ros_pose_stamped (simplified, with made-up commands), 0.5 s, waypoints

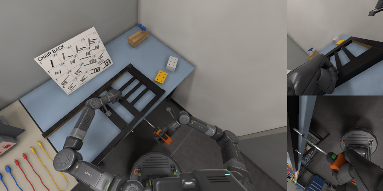R 302 71 15, -67 74 0, 5 5 -100, 0, tips 15 40 120, 22 54 121, 4 44 121, -12 49 120, -28 63 109. L 577 318 34, 21 -31 -93, -67 64 -37, 0, tips 21 -44 80, 17 -50 125, 6 -44 75, -10 -41 66, -22 -39 60. Base. Camera 182 220 930, 42 -7 -90, -2 -100 7
right_pose: {position: {x: 0.3016, y: 0.0713, z: 0.0148}, orientation: {x: -0.650, y: -0.277, z: 0.229, w: 0.670}}
right_gripper: {position: 0.0000}
right_thumb: {thumb_x: 0.0153, thumb_y: 0.0398, thumb_z: 0.1197}
right_index: {index_x: 0.0219, index_y: 0.0542, index_z: 0.1210}
right_middle: {middle_x: 0.0036, middle_y: 0.0438, middle_z: 0.1213}
right_ring: {ring_x: -0.0116, ring_y: 0.0488, ring_z: 0.1198}
right_little: {little_x: -0.0276, little_y: 0.0631, little_z: 0.1089}
left_pose: {position: {x: 0.5774, y: 0.3177, z: 0.0339}, orientation: {x: -0.377, y: 0.906, z: -0.188, w: 0.037}}
left_gripper: {position: 0.0000}
left_thumb: {thumb_x: 0.0213, thumb_y: -0.0442, thumb_z: 0.0802}
left_index: {index_x: 0.0169, index_y: -0.0495, index_z: 0.1250}
left_middle: {middle_x: 0.0058, middle_y: -0.0437, middle_z: 0.0748}
left_ring: {ring_x: -0.0098, ring_y: -0.0405, ring_z: 0.0661}
left_little: {little_x: -0.0221, little_y: -0.0388, little_z: 0.0601}
base: {forward: 0.0000, left: 0.0000, turn_left: 0.000}

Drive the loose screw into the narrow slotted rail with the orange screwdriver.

right_pose: {position: {x: 0.3015, y: 0.0707, z: 0.0107}, orientation: {x: -0.651, y: -0.276, z: 0.230, w: 0.668}}
right_thumb: {thumb_x: 0.0164, thumb_y: 0.0703, thumb_z: 0.1036}
right_index: {index_x: 0.0200, index_y: 0.0387, index_z: 0.1148}
right_middle: {middle_x: 0.0055, middle_y: 0.0387, middle_z: 0.1188}
right_ring: {ring_x: -0.0116, ring_y: 0.0465, ring_z: 0.1184}
right_little: {little_x: -0.0270, little_y: 0.0609, little_z: 0.1089}
left_pose: {position: {x: 0.5707, y: 0.3123, z: 0.0074}, orientation: {x: -0.372, y: 0.912, z: -0.172, w: 0.021}}
left_thumb: {thumb_x: 0.0208, thumb_y: -0.0437, thumb_z: 0.0809}
left_index: {index_x: 0.0189, index_y: -0.0404, index_z: 0.1220}
left_middle: {middle_x: 0.0058, middle_y: -0.0437, middle_z: 0.0747}
left_ring: {ring_x: -0.0098, ring_y: -0.0405, ring_z: 0.0660}
left_little: {little_x: -0.0227, little_y: -0.0390, little_z: 0.0605}
base: {forward: -0.0001, left: -0.0001, turn_left: 0.000}
